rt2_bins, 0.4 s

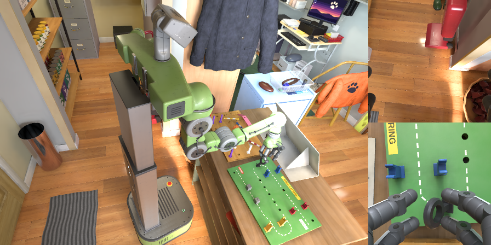R 550 -316 112, -5 -26 -97, -98 18 0, 26, tips 18 -21 147, 18 21 147, -18 21 147, -18 -21 147. L 138 679 314, 8 49 -87, 99 -17 0, 126, tips 18 74 147, 18 -74 147, -18 -74 147, -18 74 147. Base. Camera -280 -704 1093, 38 61 -70, 88 -47 6

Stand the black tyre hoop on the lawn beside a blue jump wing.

0 128 128 111 128 128 128 201 128 128 128 128 128 128 128 128 128 128 128 128 128 128 128 128 128 128 0 128 128 128 128 128 128 128 128 128 128 128 128 128 128 128
